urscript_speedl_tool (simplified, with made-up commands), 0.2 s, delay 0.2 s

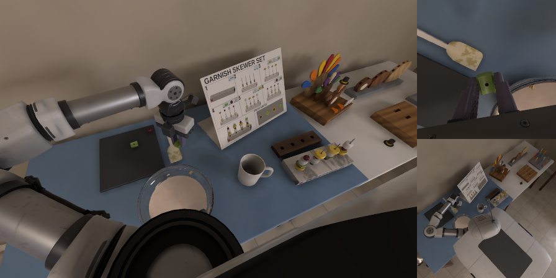R -103 470 356, -2 100 1, 89 2 -45, 23. Base. Head -22 52. Camera 606, 0 79 61, 100 0 0

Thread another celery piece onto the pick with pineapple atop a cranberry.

speedl(in_tool([0.008, 0.285, -0.038, -0.01, -0.03, -0.63]), a=5)
rq_move(207)
set_base([0.000, 0.000, 0.00])
set_head([0.00, 0.00])
